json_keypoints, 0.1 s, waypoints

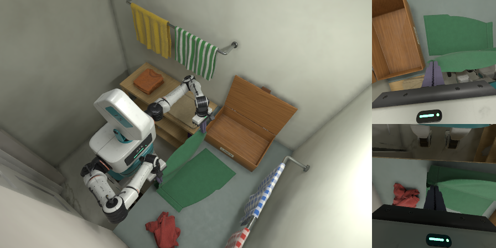R 296 -22 971, 17 -1 -99, 9 100 0, 2. L 329 368 1084, 20 -2 -98, -10 -100 0, 2. Base. Camera 608 -275 2303, -28 43 -86, 80 60 5
{"right": {"points": [275.8, -20.2, 1089.3, 295.1, -32.7, 971.0, 297.2, -10.4, 971.1]}, "left": {"points": [305.1, 370.8, 1201.2, 328.2, 357.3, 1083.6, 330.4, 379.6, 1083.6]}, "base": [0.0, 0.0, 0.000]}

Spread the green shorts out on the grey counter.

{"right": {"points": [274.8, -19.7, 1088.6, 295.6, -31.5, 970.6, 297.4, -11.0, 970.7]}, "left": {"points": [306.0, 370.5, 1201.0, 329.1, 358.2, 1083.4, 331.0, 378.2, 1083.4]}}
